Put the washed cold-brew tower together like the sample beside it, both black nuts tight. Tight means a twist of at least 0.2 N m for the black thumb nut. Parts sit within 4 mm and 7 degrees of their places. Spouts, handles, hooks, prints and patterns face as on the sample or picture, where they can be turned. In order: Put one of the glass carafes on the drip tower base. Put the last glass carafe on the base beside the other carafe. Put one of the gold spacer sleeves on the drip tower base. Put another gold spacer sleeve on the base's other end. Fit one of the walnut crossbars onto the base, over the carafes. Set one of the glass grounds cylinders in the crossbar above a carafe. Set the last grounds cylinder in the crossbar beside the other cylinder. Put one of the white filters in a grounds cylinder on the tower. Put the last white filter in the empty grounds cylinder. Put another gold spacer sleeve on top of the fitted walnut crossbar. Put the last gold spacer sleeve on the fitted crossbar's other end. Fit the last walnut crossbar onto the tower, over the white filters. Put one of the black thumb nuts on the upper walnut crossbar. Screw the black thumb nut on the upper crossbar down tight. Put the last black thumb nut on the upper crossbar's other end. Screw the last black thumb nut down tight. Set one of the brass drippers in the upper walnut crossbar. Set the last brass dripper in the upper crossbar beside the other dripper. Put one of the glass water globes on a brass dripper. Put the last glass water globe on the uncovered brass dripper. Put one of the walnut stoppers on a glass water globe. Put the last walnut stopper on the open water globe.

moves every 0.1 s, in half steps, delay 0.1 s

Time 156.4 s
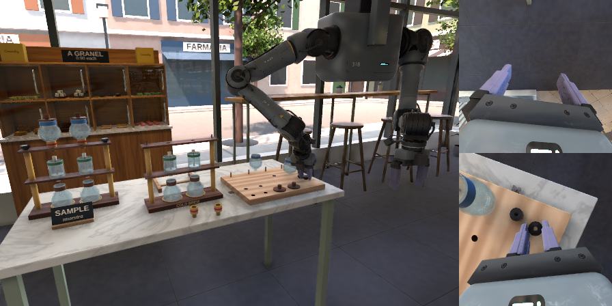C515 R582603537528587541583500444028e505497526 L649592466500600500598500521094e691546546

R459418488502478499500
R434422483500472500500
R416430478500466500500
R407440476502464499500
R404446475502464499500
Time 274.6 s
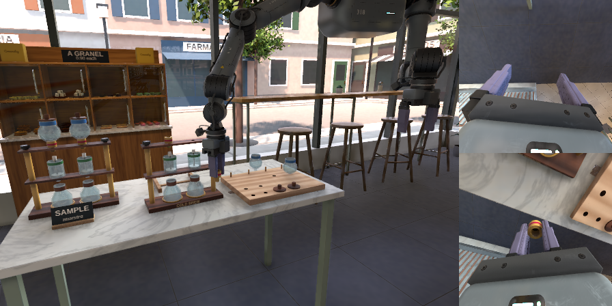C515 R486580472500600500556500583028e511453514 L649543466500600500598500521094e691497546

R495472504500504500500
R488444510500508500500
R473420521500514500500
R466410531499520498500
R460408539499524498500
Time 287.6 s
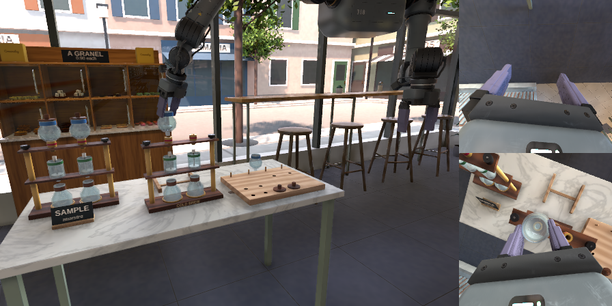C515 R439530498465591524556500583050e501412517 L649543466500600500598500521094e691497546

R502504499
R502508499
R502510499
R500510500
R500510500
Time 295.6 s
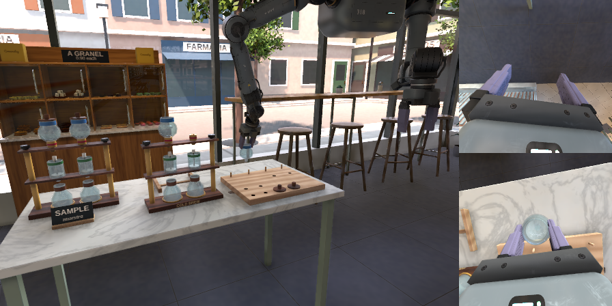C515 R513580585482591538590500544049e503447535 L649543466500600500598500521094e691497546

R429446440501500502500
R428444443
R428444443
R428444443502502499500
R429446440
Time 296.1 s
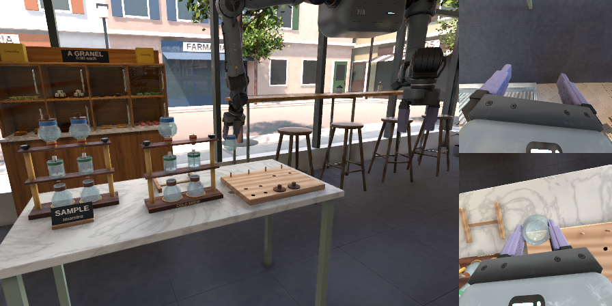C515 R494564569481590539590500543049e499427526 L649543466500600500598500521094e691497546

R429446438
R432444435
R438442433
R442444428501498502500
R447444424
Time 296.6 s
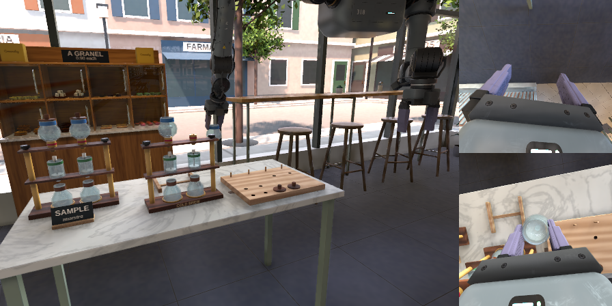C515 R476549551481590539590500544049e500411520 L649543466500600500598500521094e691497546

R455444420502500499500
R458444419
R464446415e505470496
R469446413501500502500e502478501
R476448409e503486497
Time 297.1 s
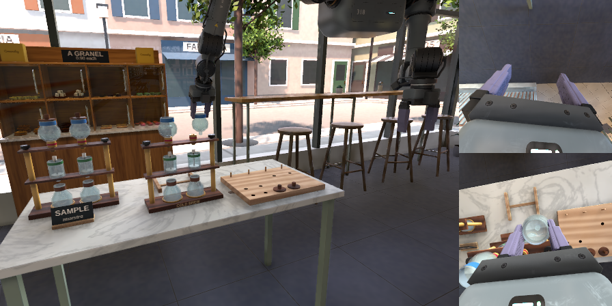C515 R464533528481590540590500544049e502401518 L649543466500600500598500521094e691497546

R481452412
R486468427
R491488444
R497514470
R498530488
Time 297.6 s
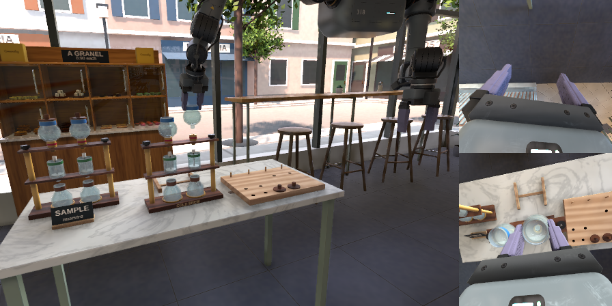C515 R461527510481590540590500544049e502405517 L649543466500600500598500521094e691497546

R499524496
hold
hold
hold
hold
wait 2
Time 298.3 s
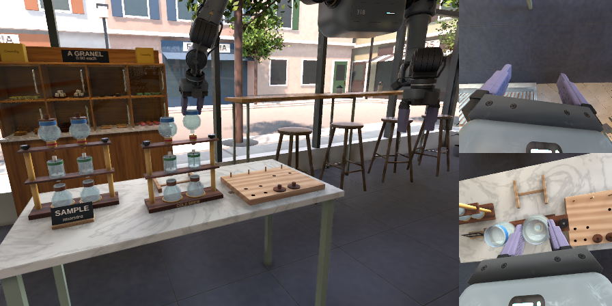C515 R461530510480590540590500544049e501408517 L649543466500600500598500521094e691497546

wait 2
R501500502499500498500
R501502502498500499500
R501504502496500499500
R502506499
R500508500
R500510500
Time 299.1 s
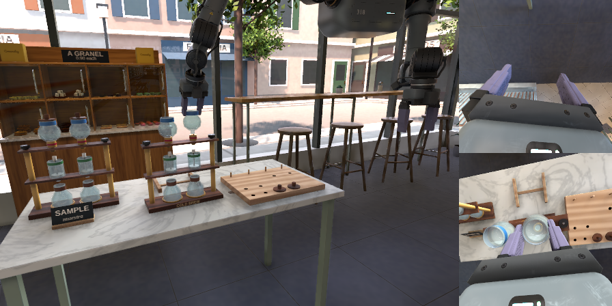C515 R461531510481591538590500544049e501408518 L649543466500600500598500521094e691497546

R500510500
R500510500
R500512500
R500512500
R500510500
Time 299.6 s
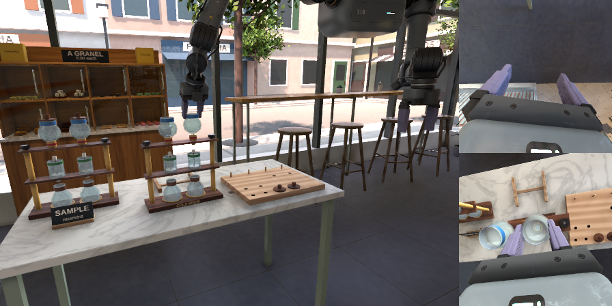C515 R461534510481591538590500544049e501411518 L649543466500600500598500521094e691497546

R500506500
hold
hold
R500500500500500500515
hold
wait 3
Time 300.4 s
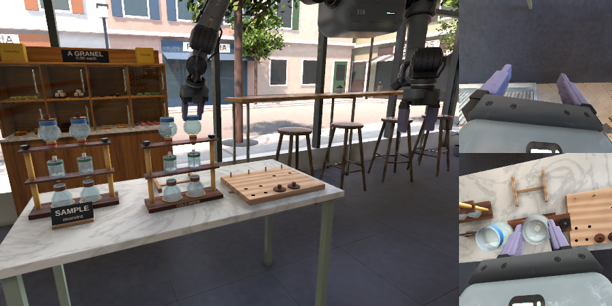C515 R461536510481591538590500544050e501412518 L649543466500600500598500521094e691497546

hold
hold
hold
R500476500
R500450500499500498470
R502434499
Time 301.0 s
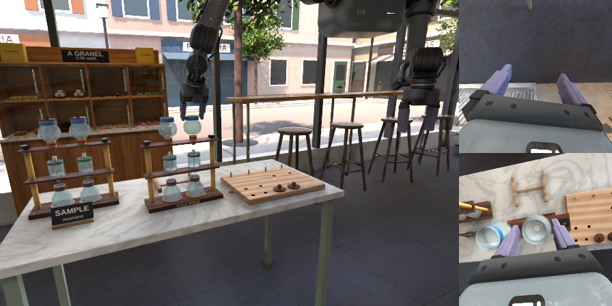C515 R461532510481591538590500544064e501406517 L649543466500600500598500521094e691497546

R515436502498500499500
R542460506495500497500
R567490509493502496500
R585518512492502494500
R593534511492500494500
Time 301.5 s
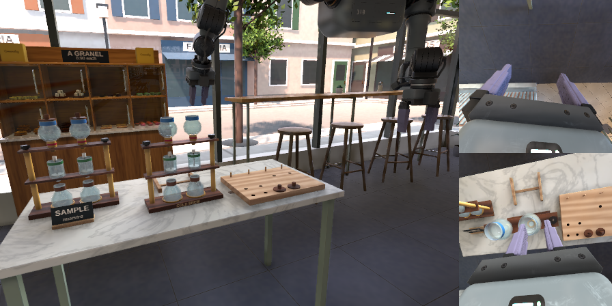C515 R472522511483593534590500543034e504392519 L649543466500600500598500521094e691497546

R595544511490500495500
R593550511491500497500
R591552512493500496500
R591554510492500494500
R589554510492500494500
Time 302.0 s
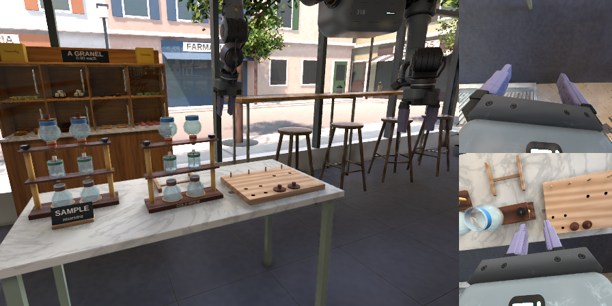C515 R498535514487596526590500543034e502399520 L649543466500600500598500521094e691497546

R589554510493500496500
R590552512491500497500
R591552510491500497500
R591552510493500496500
R591554510492500494500
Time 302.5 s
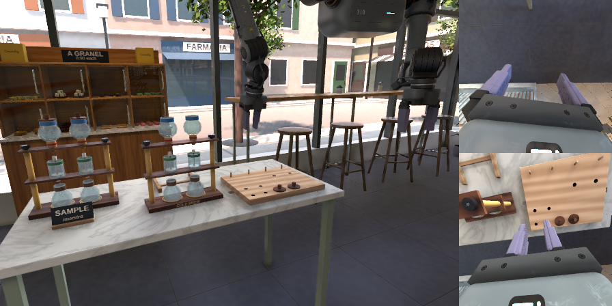C515 R523550517491598518590500543034e500416520 L649543466500600500598500521094e691497546

R591554512490500495500
R590552512491500497500
R589554510493500496500
R585558510493500496500
R578566510493500496500
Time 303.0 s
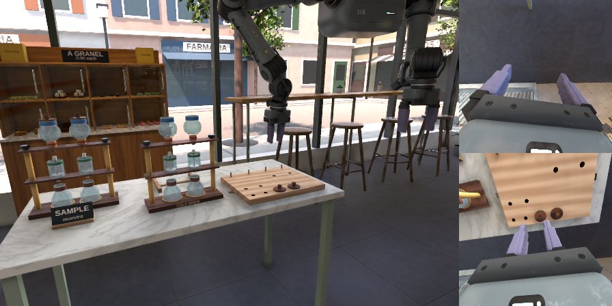C515 R548565519495599510590500543034e503440522 L649543466500600500598500521094e691497546

R570576510493500496500
R557586508491500497500
R543592504491500497500
R528594502493500496500
R515590502494500495500
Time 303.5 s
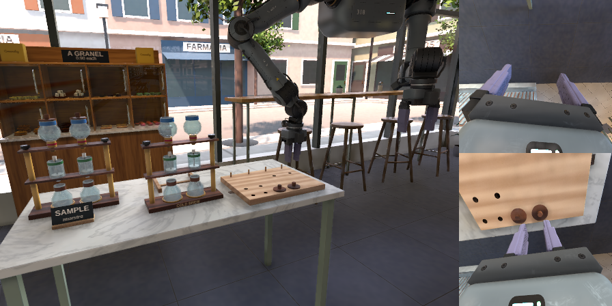C515 R563585521498600503590500543034e511459527 L649543466500600500598500521094e691497546

R506570500
R502546499498500499500
R499522498
hold
hold
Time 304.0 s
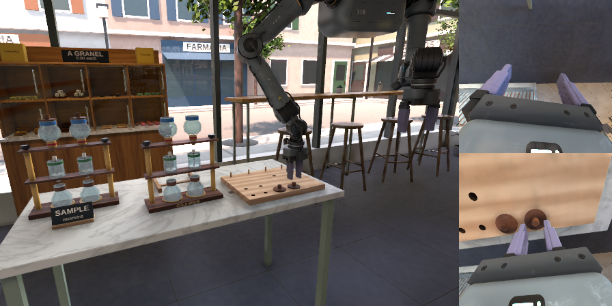C515 R566602521500600500590500543034e518471530 L649543466500600500598500521094e691497546

hold
hold
R500516500
R500532500
R502534501
R500528500500498500476
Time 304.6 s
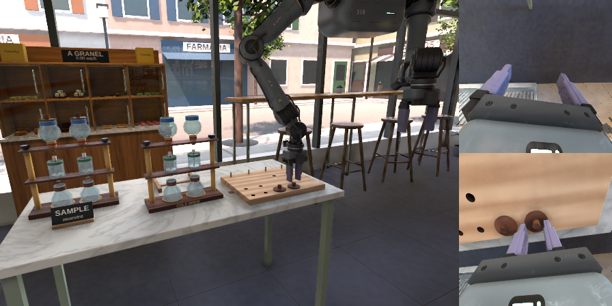C515 R566607521500600500590500543034e521474530 L649543466500600500598500521094e691497546

R499518498
hold
hold
R500500500
hold
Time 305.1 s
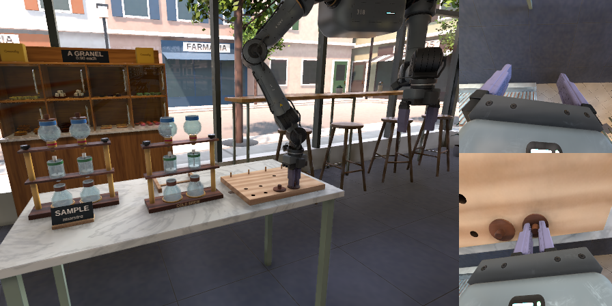C515 R565610521500600500590500544016e523476531 L649543466500600500598500521094e691497546

hold
R500500500500500500493
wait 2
R500478500
R500452500
R496426499e459450488
R492410500e451434484
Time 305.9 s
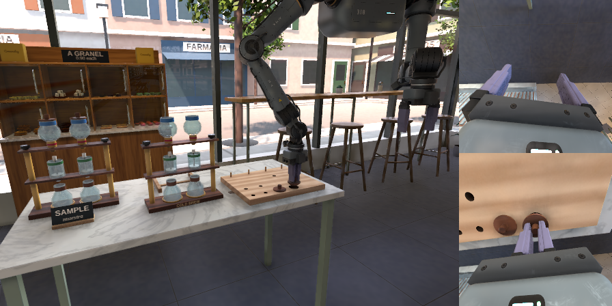C515 R565602521500600500590500544016e520472530 L649543466500600500598500521094e691497546

R480400496
R465400494
R450404492
R438408488
R426416485
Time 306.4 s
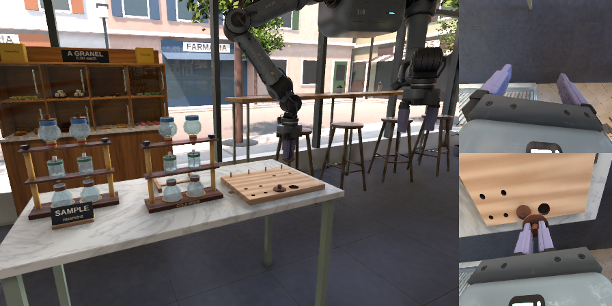C515 R557576519500600500590500544016e506450526 L649543466500600500598500521094e691497546

R418424483
R413432483
R409438484
R407442482
R406444481
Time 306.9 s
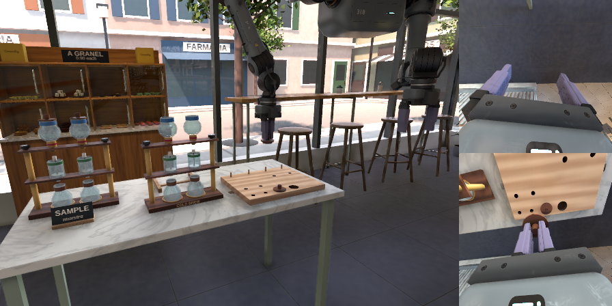C515 R531554515500600500590500544016e500415520 L649543466500600500598500521094e691497546

R406444481
R407442482
R405442483
R405444483
R406444481
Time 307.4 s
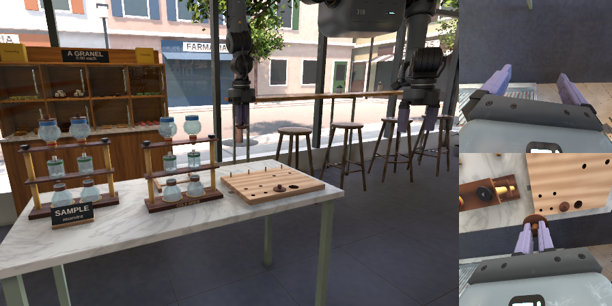C515 R507540511500600501590500544016e503396518 L649543466500600500598500521094e691497546

R407444482
R407444482
R407444482
R406442481
R406444481
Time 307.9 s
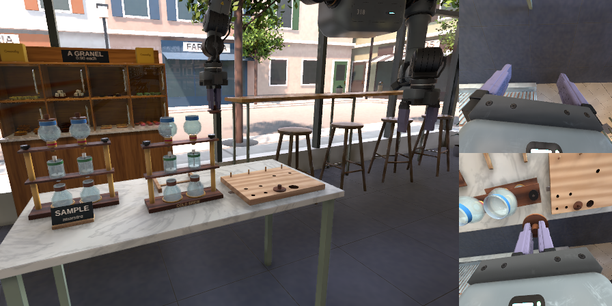C515 R479523505500600500590500544016e508383518 L649543466500600500598500521094e691497546

R406444481
R405444483
R403448484
R404458481
R413488483
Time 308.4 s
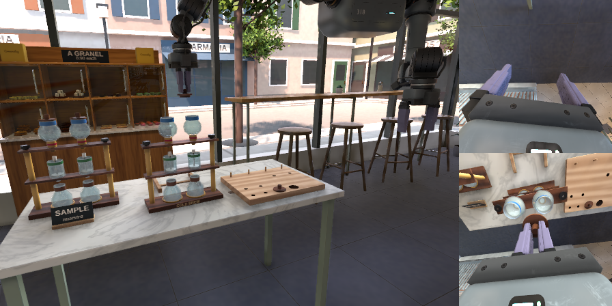C515 R452508500500600500590499544016e507384519 L649543466500600500598500521094e691497546

R427524487
R451562490
R471586494
R489580499
R498556501499502502500
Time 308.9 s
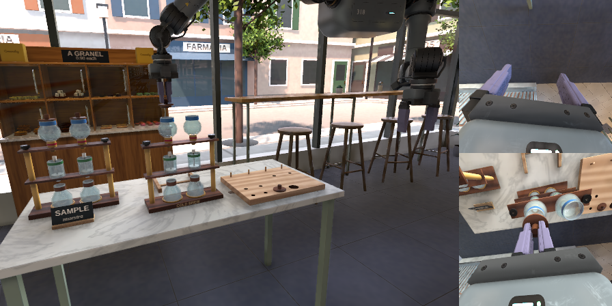C515 R440523498501600500590499544016e501405519 L649543466500600500598500521094e691497546

R500528500
hold
hold
hold
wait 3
R501502498
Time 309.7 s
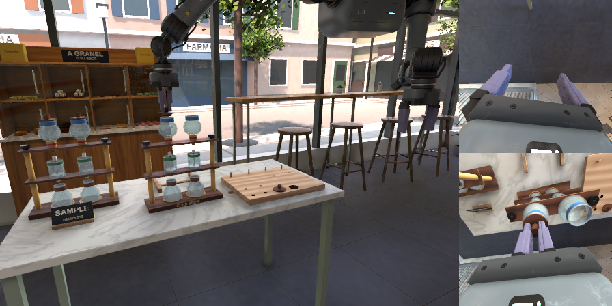C515 R440527498500600500590500543016e501408519 L649543466500600500598500521094e691497546

R501506498
R502516499
R501520502
R501514502
hold
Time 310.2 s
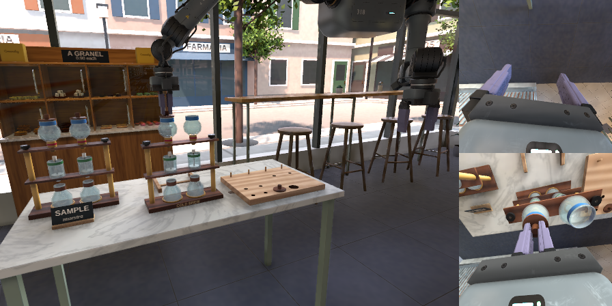C515 R440530498500600500590500543016e500411519 L649543466500600500598500521094e691497546

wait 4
R499500498
hold
hold
hold
R502500499500500500514
hold
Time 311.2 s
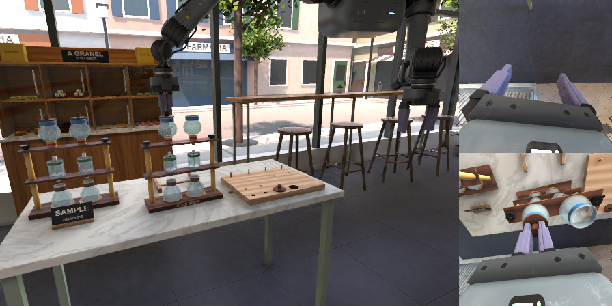C515 R440530498500600500590500543016e500411519 L649543466500600500598500521094e691497546

hold
hold
hold
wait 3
R500476500500500500504
R500450500
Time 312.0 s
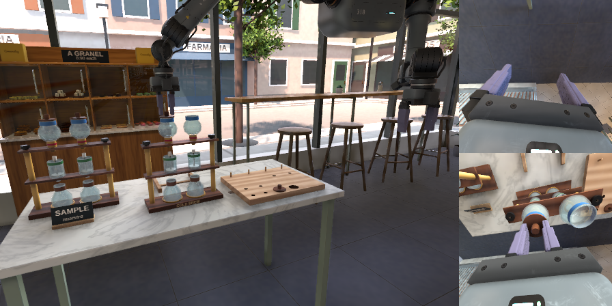C515 R440530498500600500590500543030e500411519 L649543466500600500598500521094e691497546

R506438498
R522446497
R551474495e515444487
R575506494
R591534495
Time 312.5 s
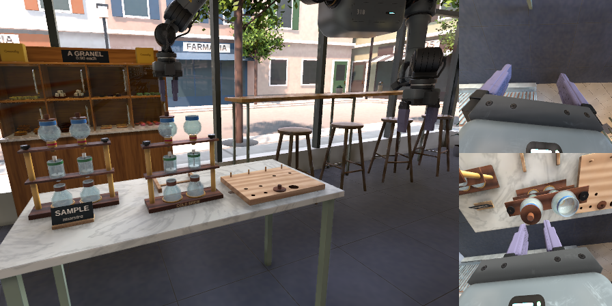C515 R448518497499600500590501543034e504393517 L649543466500600500598500521094e691497546

R594548492
R594556492
R589560491
R590562493
R590560493
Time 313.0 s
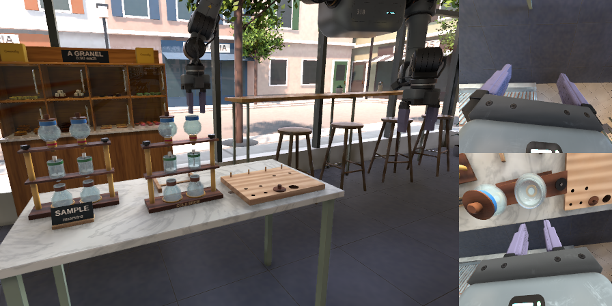C515 R471530495500600500590500543034e504394516 L649543466500600500598500521094e691497546

R589560491
R588562492
R589562496
R588562500
R587562505
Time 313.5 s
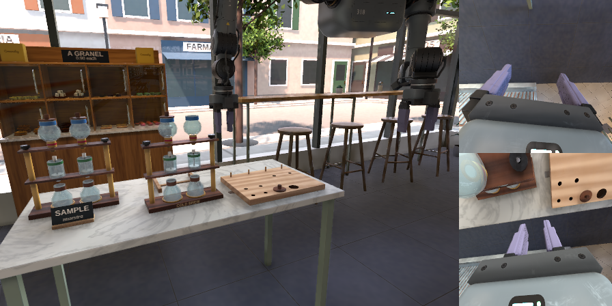C515 R498549493500600500590500543034e501410518 L649543466500600500598500521094e691497546

R588562509
R586562515
R586562522
R584560529
R582560536
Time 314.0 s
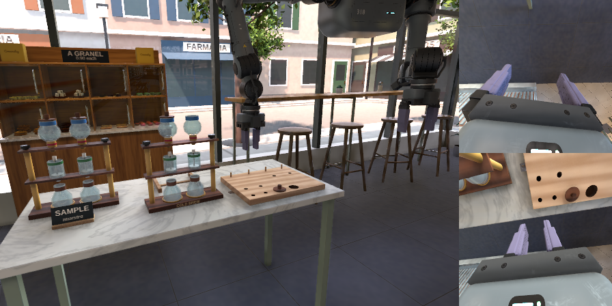C515 R522566497500600500590500543034e501431522 L649543466500600500598500521094e691497546

R578560543
R575560548
R570564550
R563568550
R549578537
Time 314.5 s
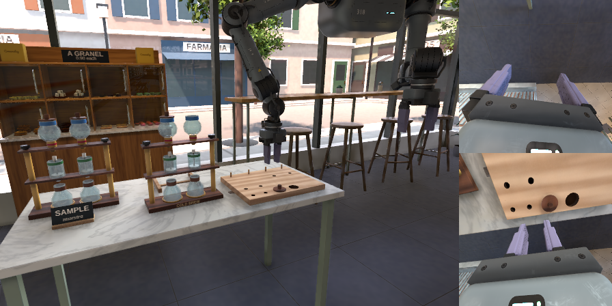C515 R543584509500600500590500543034e507452528 L649543466500600500598500521094e691497546

R530586524
R516570510
R506546505
R498522501
R498508501
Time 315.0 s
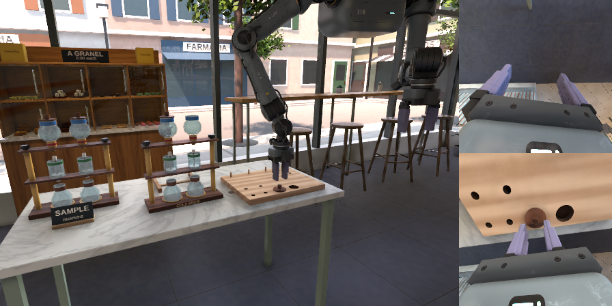C515 R549601513500600500590500543034e514465532 L649543466500600500598500521094e691497546

hold
hold
hold
R500516500
R500532500
R502534501
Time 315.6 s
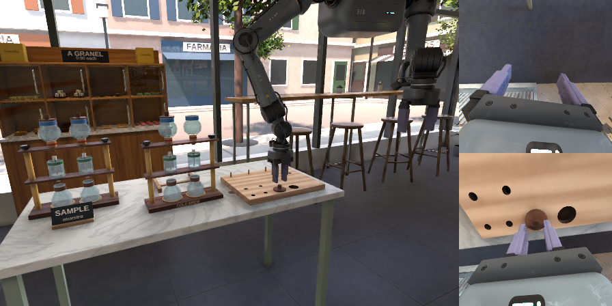C515 R549605513500600500590500543034e517469532 L649543466500600500598500521094e691497546

R500528500500500500476
R498516499
R500506500
hold
R500500500
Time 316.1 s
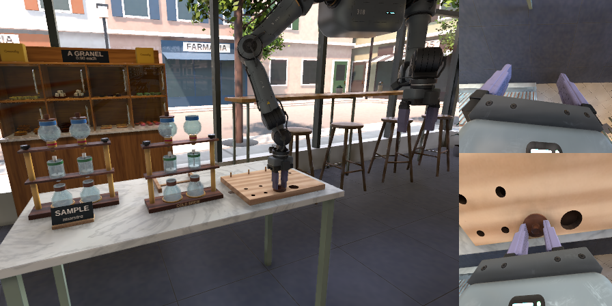C515 R549610514500600500590500543019e519472533 L649543466500600500598500521094e691497546

hold
hold
R500500500500500500493
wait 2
R500478500
R500454500
R493430496
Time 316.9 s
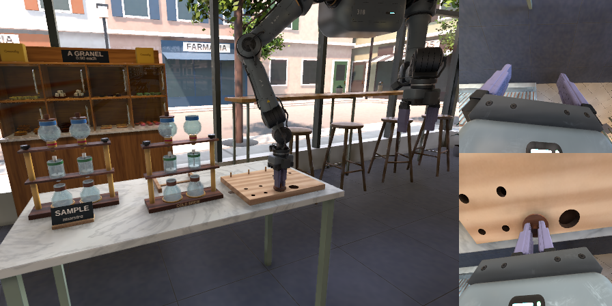C515 R549605514500600500590500543016e516468532 L649543466500600500598500521094e691497546

R486416494
R467410489
R450410482
R439414477
R431420473
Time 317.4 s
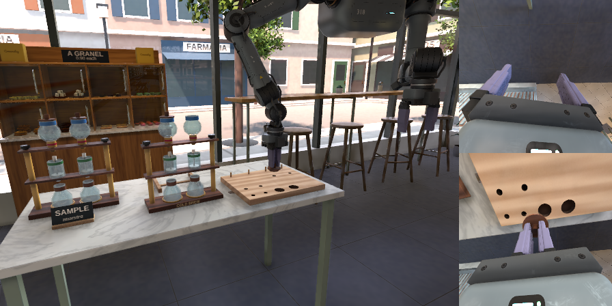C515 R540583510500600500590500543016e506450529 L649543466500600500598500521094e691497546

R429424472
R426428470
R422430471
R422430471
R422432471
